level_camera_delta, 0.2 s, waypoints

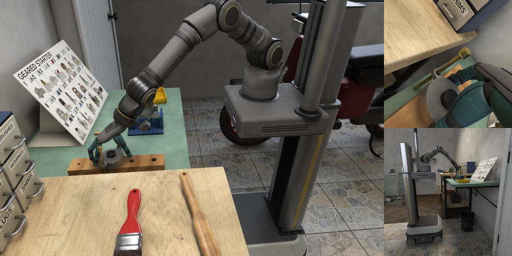R -230 487 619, 0 100 0, -95 0 -32, 81, tips 12 -10 103, 20 87 105, 5 88 105. Base. Camera 1379, 0 53 85, 100 0 0

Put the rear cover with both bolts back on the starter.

R500501500t500503501i500500500m500498500 B500500500
